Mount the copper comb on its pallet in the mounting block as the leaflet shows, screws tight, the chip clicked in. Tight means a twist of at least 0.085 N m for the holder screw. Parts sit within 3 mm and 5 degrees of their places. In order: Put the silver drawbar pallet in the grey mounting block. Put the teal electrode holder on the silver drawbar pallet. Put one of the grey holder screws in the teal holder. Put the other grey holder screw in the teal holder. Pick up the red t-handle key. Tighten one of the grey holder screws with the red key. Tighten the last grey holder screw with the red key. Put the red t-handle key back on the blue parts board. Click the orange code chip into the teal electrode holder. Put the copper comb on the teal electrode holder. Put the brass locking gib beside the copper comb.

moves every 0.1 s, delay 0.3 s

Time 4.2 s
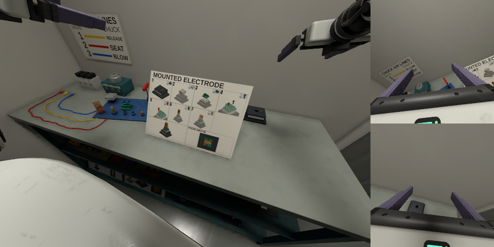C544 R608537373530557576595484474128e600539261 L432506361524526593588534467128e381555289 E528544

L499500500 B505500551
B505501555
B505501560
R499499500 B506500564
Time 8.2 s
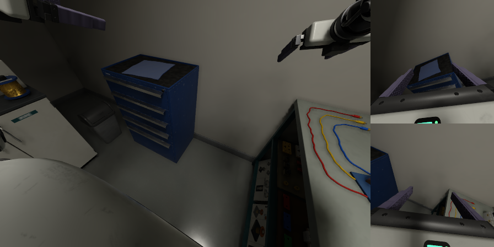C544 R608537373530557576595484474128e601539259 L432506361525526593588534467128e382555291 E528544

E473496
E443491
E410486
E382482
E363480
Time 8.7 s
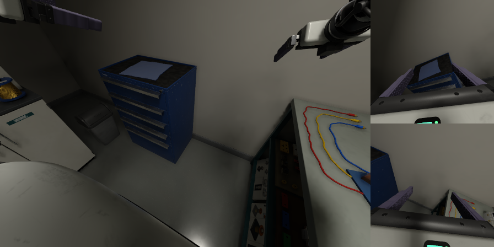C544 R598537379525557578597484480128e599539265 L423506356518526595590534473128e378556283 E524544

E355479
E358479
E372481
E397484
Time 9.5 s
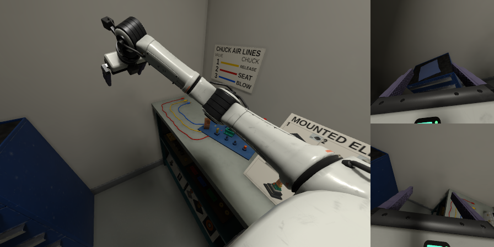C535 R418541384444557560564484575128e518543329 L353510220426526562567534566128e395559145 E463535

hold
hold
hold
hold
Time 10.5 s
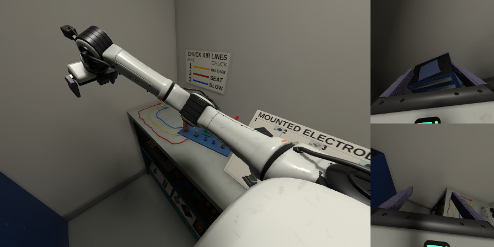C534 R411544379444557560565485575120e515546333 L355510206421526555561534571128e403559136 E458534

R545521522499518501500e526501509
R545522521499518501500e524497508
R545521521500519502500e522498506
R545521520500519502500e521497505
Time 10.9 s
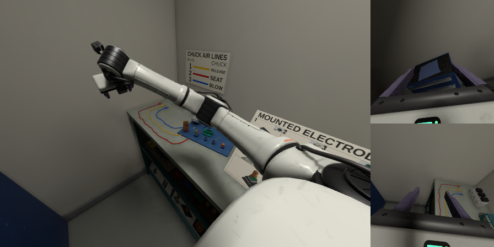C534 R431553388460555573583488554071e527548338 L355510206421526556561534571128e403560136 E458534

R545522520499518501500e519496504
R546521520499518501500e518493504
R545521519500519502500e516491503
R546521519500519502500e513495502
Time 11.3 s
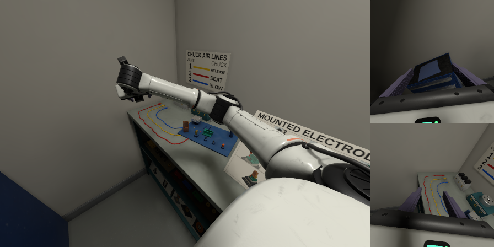C534 R451563398481554582596491528071e537547341 L355511206421526556561534571128e403560136 E458534

R545520519499518502500e514498501
R546522518499518502500e512500501
R546522518500519502500e508497501
R545522518499519501500e507498500
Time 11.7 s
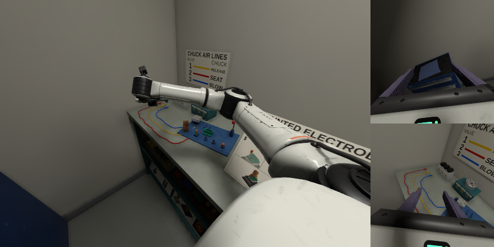C534 R472572407503554584600494500071e544545342 L355510206421526555561534571128e403559136 E458534

R545521518499518502500e506503500
R545521517500518502500e505507500
R545522516500518502500
R543523516500518502500
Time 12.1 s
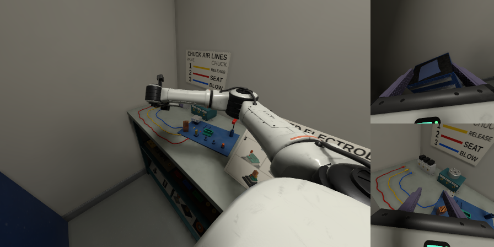C534 R492582415525555579596497471071e548545342 L355510206421526555561534571128e403560136 E458534

R536528516500514501500
R526534514500509500500
R516530511500504500500
R508522508
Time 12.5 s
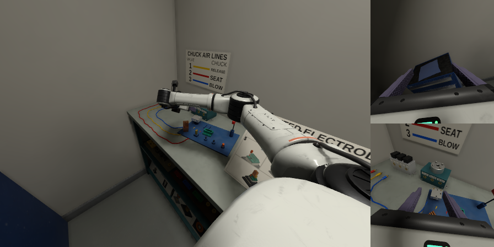C534 R512592423544557570584500446071e548549342 L355510206421526555561534571128e403559136 E458534

R503511504
R501504501
hold
hold
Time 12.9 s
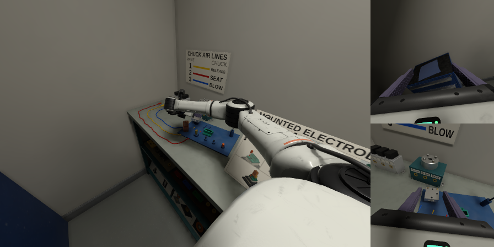C534 R518604428548557567581500441071e547554341 L355510206421526555561534571128e403559136 E458534

R502505504
R505511507
R507514508
R507514507
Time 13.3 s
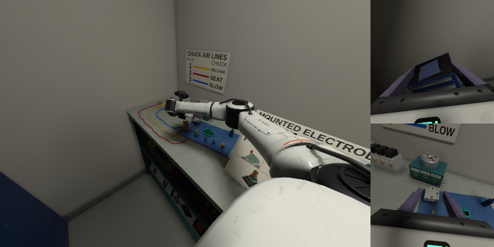C534 R519605428548557567581500442071e547554341 L355510206421526555561534571128e403559136 E458534

R506512506
R504509505
R503505503
hold
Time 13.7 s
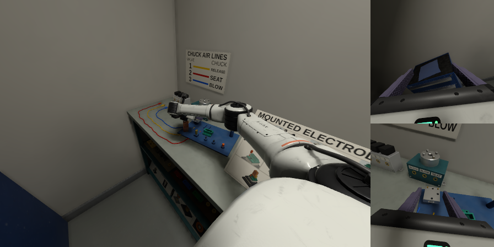C534 R521610431548557567581500442071e547556341 L355510206421526555561534571128e403559136 E458534

R500500500
R500500500500500500460
R500500500500500500460
R500500500500500500460
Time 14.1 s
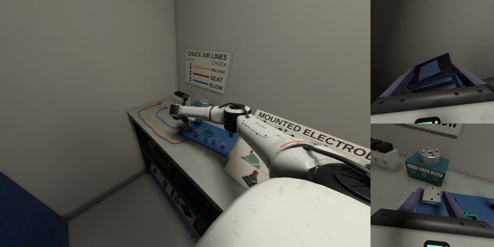C534 R522613432548557567581500442071e546557341 L355510206421526555561534571128e403559136 E458534

R500500500500500500460
R500500500500501500460
R500500500500501500490
R500500500500500500490
R500500500500499500490
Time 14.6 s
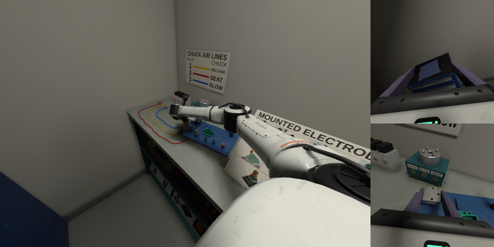C534 R522613432548557567581500442054e546557340 L355510206421526555561534571128e403559136 E458534

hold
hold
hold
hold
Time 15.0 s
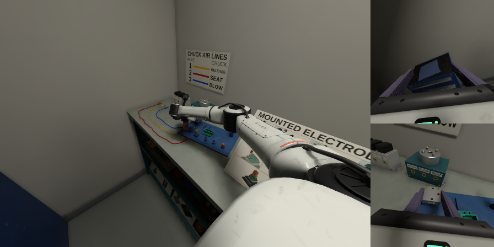C534 R522613432548557567581500442054e546557340 L355510206421526555561534571128e403559136 E458534

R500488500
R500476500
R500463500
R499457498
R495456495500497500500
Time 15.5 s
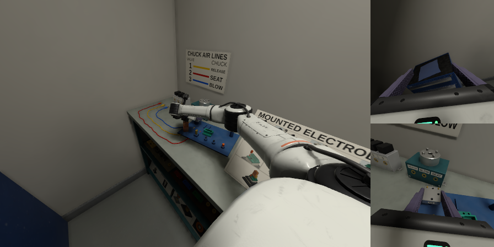C534 R523608432548557567581500442054e548555341 L355510206421527555561534571128e403559135 E458534

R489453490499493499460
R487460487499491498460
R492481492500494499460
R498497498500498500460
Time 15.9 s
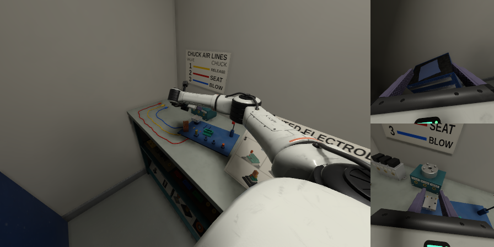C534 R520588430544557569585499447044e553547342 L355510206421526555561534571128e403559136 E458534

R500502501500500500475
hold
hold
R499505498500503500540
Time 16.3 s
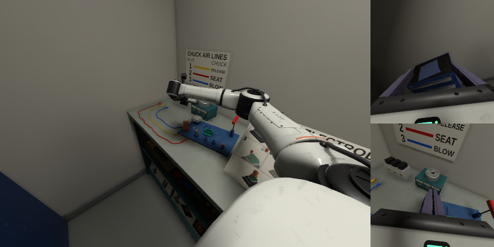C534 R518583428540557572588499452000e556545342 L355510206421526555561534571128e403559136 E458534

R498512496500507501540
R495518494500511501540e476503500
R495522493500513501540e468504500
R499529497500511500540e475509497
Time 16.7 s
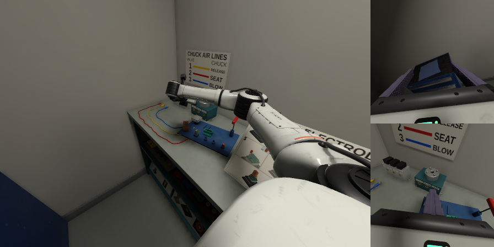C534 R517586427544557570585499447000e552546342 L355510206421526555561534571128e403559136 E458534

R503535502500507500537
R505530505
R505519506
R503509504
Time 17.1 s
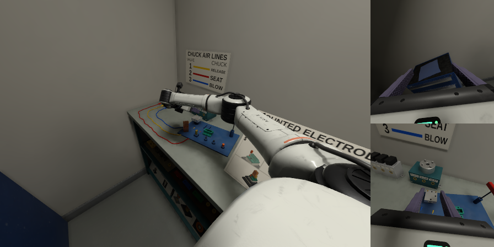C534 R517598426554557562575500434071e541550341 L355510206421526555561534571128e403559136 E458534

hold
R500500500
hold
R501501500
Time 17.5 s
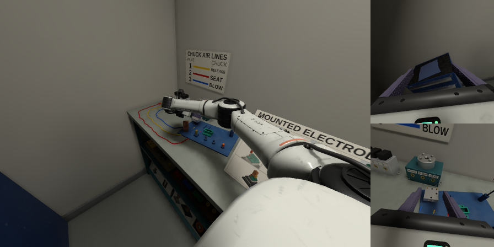C534 R518604428554557561575500434071e540552341 L355510206421526555561534571128e403559136 E458534

R503506503
R505512507
R507515508
R507515508
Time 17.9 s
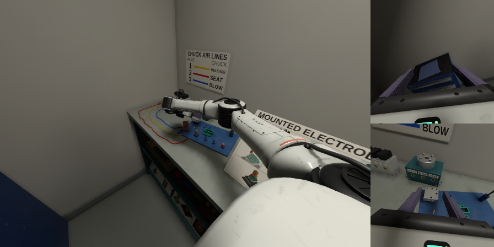C534 R519605428554557562575500434071e540553341 L355510206421526555561534571128e403559136 E458534

R506513507
R505510505
hold
hold
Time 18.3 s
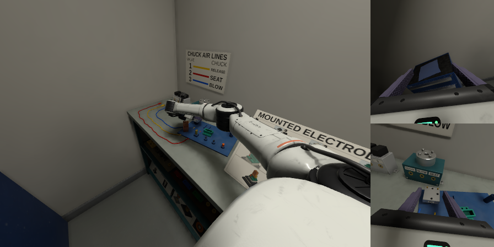C534 R522611432554557561575500434071e539556340 L355510206421526555561534571128e403559136 E458534

R500500500500500500460
R500500501500500500460
R499500500500500500460
R499500500500500500460
R500500500500500500490
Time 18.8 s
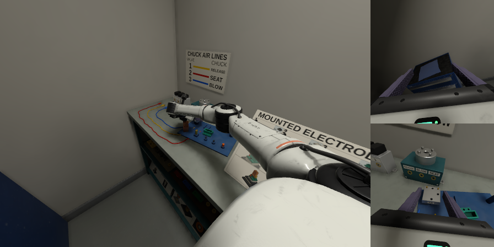C534 R523612432554557561575500434071e538557340 L355510206421526555561534571128e403559136 E458534

R500500500500500500490
R500500500500500500490
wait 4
R500492500
R500483500
R500477500
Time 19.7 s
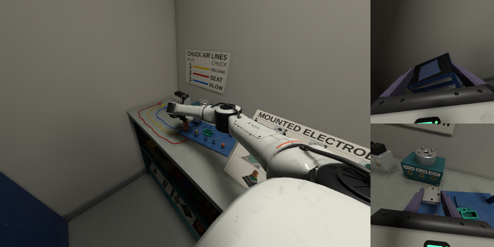C534 R523612432554557561575500434054e538557340 L355510206421526555561534571128e403559136 E458534

R500474499
R500469499
R499463499501499500500
R495459493500495498500
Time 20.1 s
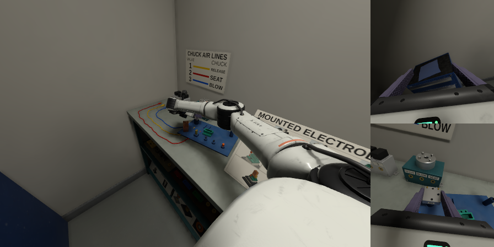C534 R523604432554558561575500434054e541553341 L355510206421526555561534571128e403559136 E458534

R489457487499489496500
R485461482499485494500
R483467479499484493500
R482470479499483493500
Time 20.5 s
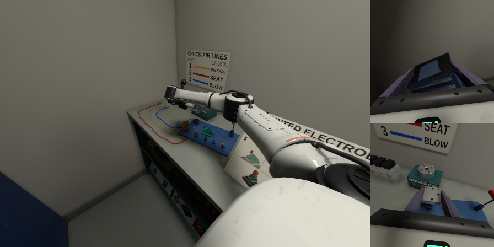C534 R520587429550557566581498441054e548545342 L355510206421526555561534571128e403559135 E458534

R481470479499483494500
R481470478499483494500
R481470478499482493500
R481471478499482493500
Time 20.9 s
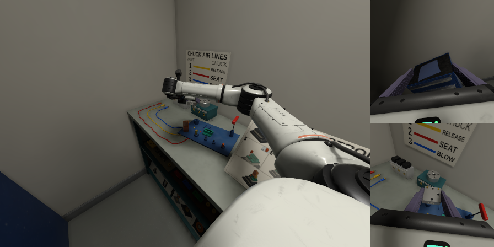C534 R512574420536554576593488464054e558540342 L355510206421526555561534571128e403559135 E458534

R480471478499483494500
R480470477499483494500e509486497
R480471477498482494500e508487497
R481471477498482494500e507489497
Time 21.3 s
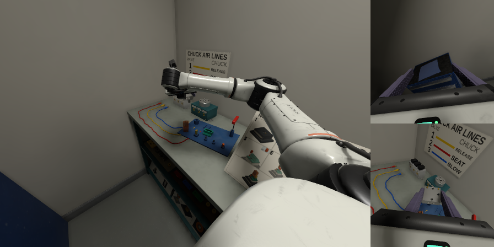C534 R504561410520552583597478491054e564535341 L355510206421526555561534571128e403559136 E458534

R483473479499484494500e506489497
R486479483500488495500
R489485488500491497500
R494491494
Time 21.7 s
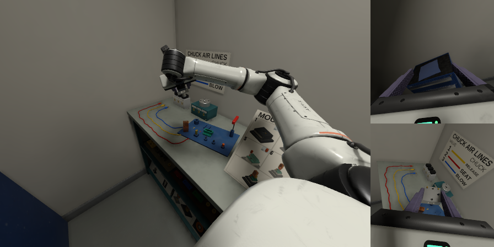C534 R496549400502554584594470517054e567530339 L355510206421526555561534571128e403559136 E458534

hold
hold
hold
B500500496
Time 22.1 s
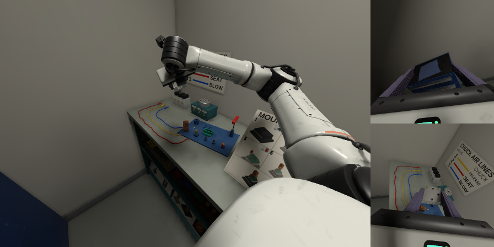C534 R493545397497554584591467525054e568528339 L355510206421526555561534571128e403559135 E458534

B500500489
B500500482
B500500475
R501499499 L500500500 B500500467
B500500460
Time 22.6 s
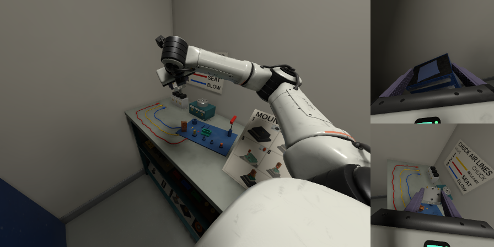C534 R493545397497554584591467525054e568528339 L355510206421526555561534571128e403559136 E458534

L500500501 B500500454
R501498500 B500500448
B500500442
R501498499 B500500437
